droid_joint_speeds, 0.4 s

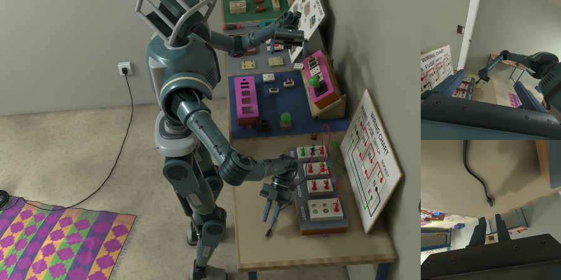R joints 69 63 -109 102 62 -101 -9, 297 -454 879, -38 -61 -70, 85 -53 1, 21. L joints 42 30 -21 102 -59 75 -41, 431 59 1230, -15 -99 -7, -98 14 14, 110. Torso joints 486. Base. Camera 200 -1568 2320, -5 73 -68, 100 -2 -9

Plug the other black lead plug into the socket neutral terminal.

[-0.16, -0.08, -0.05, -0.18, -0.12, 0.21, -0.07, 0.81, 0.00, 0.00, 0.00, 0.00, 0.00, 0.00, 0.00, 0.00, 0.000, 0.000, 0.000, 0.000]
